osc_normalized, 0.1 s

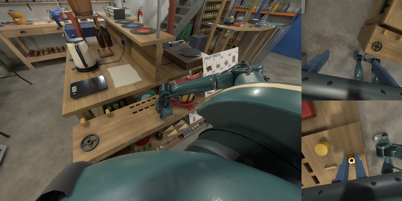R 348 -313 36, 0 0 -100, -99 13 0, 16. L 482 332 408, 0 0 -100, 0 -100 0, 110. Base. Head -35 46. Camera 95 -46 561, 56 -40 -72, -58 -82 0

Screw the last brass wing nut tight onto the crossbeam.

[0.007, -0.012, 0.043, 0.000, 0.000, 0.035, 1.00, 0.000, 0.000, 0.000, 0.000, 0.000, 0.000, -1.00, 0.000, 0.000, 0.000, 0.000, 0.000]
